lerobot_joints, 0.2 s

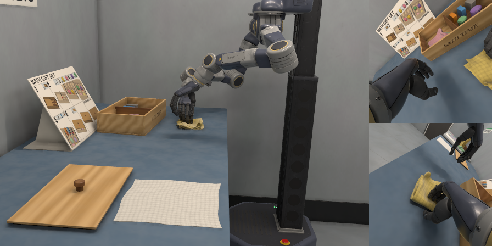R joints 5 26 -45 74 53 -70 -57, 403 83 17, -4 7 -100, -1 100 7, 38, tips 15 21 125, 21 73 125, 4 73 125, -12 74 121, -28 76 109. L joints 91 70 -113 115 37 -49 43, 416 313 109, 0 0 -100, -100 -1 0, 35, tips 15 -22 125, 21 -72 125, 4 -72 125, -13 -73 122, -27 -75 109. Torso joints 636. Base. Camera 268 1873 475, 9 -96 -26, -100 -10 2
{"right_j1.pos": 4.8, "right_j2.pos": 25.8, "right_j3.pos": -44.9, "right_j4.pos": 74.1, "right_j5.pos": 53.1, "right_j6.pos": -70.5, "right_j7.pos": -57.3, "right_grip.pos": 39, "right_thumb_x.pos": 14.9, "right_thumb_y.pos": 20.6, "right_thumb_z.pos": 124.8, "right_index_x.pos": 21.0, "right_index_y.pos": 73.3, "right_index_z.pos": 125.4, "right_middle_x.pos": 4.1, "right_middle_y.pos": 73.1, "right_middle_z.pos": 125.5, "right_ring_x.pos": -12.3, "right_ring_y.pos": 74.0, "right_ring_z.pos": 121.3, "right_little_x.pos": -27.9, "right_little_y.pos": 75.5, "right_little_z.pos": 109.4, "left_j1.pos": 90.9, "left_j2.pos": 70.4, "left_j3.pos": -113.1, "left_j4.pos": 115.4, "left_j5.pos": 36.9, "left_j6.pos": -49.1, "left_j7.pos": 43.4, "left_grip.pos": 37, "left_thumb_x.pos": 14.5, "left_thumb_y.pos": -21.7, "left_thumb_z.pos": 124.6, "left_index_x.pos": 21.1, "left_index_y.pos": -72.1, "left_index_z.pos": 125.4, "left_middle_x.pos": 3.6, "left_middle_y.pos": -72.2, "left_middle_z.pos": 125.3, "left_ring_x.pos": -12.7, "left_ring_y.pos": -73.3, "left_ring_z.pos": 121.6, "left_little_x.pos": -27.2, "left_little_y.pos": -74.5, "left_little_z.pos": 109.2, "t1.pos": 635.6, "forward.pos": 0.0, "left.pos": 0.0, "turn_left.pos": 0.0}

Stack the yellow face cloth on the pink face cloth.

{"right_j1.pos": 4.3, "right_j2.pos": 26.1, "right_j3.pos": -44.9, "right_j4.pos": 73.6, "right_j5.pos": 53.2, "right_j6.pos": -70.0, "right_j7.pos": -57.2, "right_grip.pos": 28, "right_thumb_x.pos": 14.9, "right_thumb_y.pos": 26.5, "right_thumb_z.pos": 124.6, "right_index_x.pos": 21.0, "right_index_y.pos": 68.3, "right_index_z.pos": 125.4, "right_middle_x.pos": 4.1, "right_middle_y.pos": 68.1, "right_middle_z.pos": 125.5, "right_ring_x.pos": -12.3, "right_ring_y.pos": 70.0, "right_ring_z.pos": 121.3, "right_little_x.pos": -27.9, "right_little_y.pos": 70.5, "right_little_z.pos": 109.4, "left_j1.pos": 90.9, "left_j2.pos": 70.4, "left_j3.pos": -113.1, "left_j4.pos": 115.4, "left_j5.pos": 37.0, "left_j6.pos": -49.0, "left_j7.pos": 43.3, "left_grip.pos": 37, "left_thumb_x.pos": 14.7, "left_thumb_y.pos": -21.4, "left_thumb_z.pos": 124.6, "left_index_x.pos": 21.0, "left_index_y.pos": -71.9, "left_index_z.pos": 125.3, "left_middle_x.pos": 3.6, "left_middle_y.pos": -72.2, "left_middle_z.pos": 125.2, "left_ring_x.pos": -12.7, "left_ring_y.pos": -73.4, "left_ring_z.pos": 121.5, "left_little_x.pos": -27.3, "left_little_y.pos": -74.7, "left_little_z.pos": 109.2, "t1.pos": 635.5, "forward.pos": 0.0, "left.pos": 0.1, "turn_left.pos": 0.0}
